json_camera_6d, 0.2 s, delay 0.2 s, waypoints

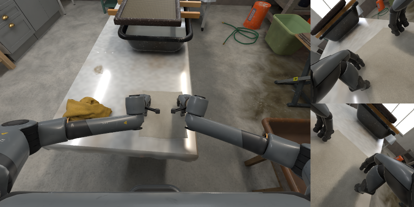R 140 31 763, 0 57 82, -4 -82 57, 46, tips 17 16 124, 26 79 125, 6 79 125, -15 79 121. L -48 31 768, 1 58 82, -11 81 -57, 46, tips 17 -15 124, 26 -78 125, 6 -78 125, -15 -79 121. Base. Head 0 55. Camera 1394, 0 -57 -82
{"right": {"position": [0.140, 0.031, 0.763], "rotation": [-0.999, 0.036, -0.027, -0.045, -0.824, 0.565], "gripper": 0.046, "thumb": [0.017, 0.016, 0.124], "index": [0.026, 0.079, 0.125], "middle": [0.006, 0.079, 0.125], "ring": [-0.015, 0.079, 0.121]}, "left": {"position": [-0.048, 0.031, 0.768], "rotation": [0.993, 0.088, -0.073, -0.114, 0.812, -0.572], "gripper": 0.046, "thumb": [0.017, -0.015, 0.124], "index": [0.026, -0.078, 0.125], "middle": [0.006, -0.078, 0.125], "ring": [-0.015, -0.079, 0.121]}, "base": [0.000, 0.000, 0.000], "head": [0.001, 0.959]}

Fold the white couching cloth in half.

{"right": {"position": [0.140, 0.037, 0.771], "rotation": [-0.999, 0.023, -0.024, -0.032, -0.828, 0.559], "gripper": 0.046, "thumb": [0.017, 0.015, 0.124], "index": [0.026, 0.079, 0.125], "middle": [0.006, 0.079, 0.125], "ring": [-0.015, 0.078, 0.121]}, "left": {"position": [-0.048, 0.037, 0.776], "rotation": [0.993, 0.088, -0.073, -0.114, 0.812, -0.572], "gripper": 0.047, "thumb": [0.017, -0.015, 0.124], "index": [0.026, -0.078, 0.125], "middle": [0.006, -0.078, 0.124], "ring": [-0.016, -0.078, 0.121]}, "base": [0.000, 0.000, 0.000], "head": [0.003, 0.959]}
